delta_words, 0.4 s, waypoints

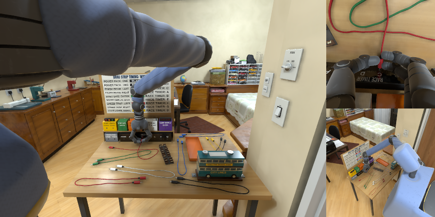R -159 533 904, 0 100 7, -100 0 3, 2, tips 0 -13 159, 15 10 160, -15 13 161. Base. Camera 556, -1 31 95, 100 2 0

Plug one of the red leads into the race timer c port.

R up 2 away 10 close 2t500516490i500488493m500486492 B500500500
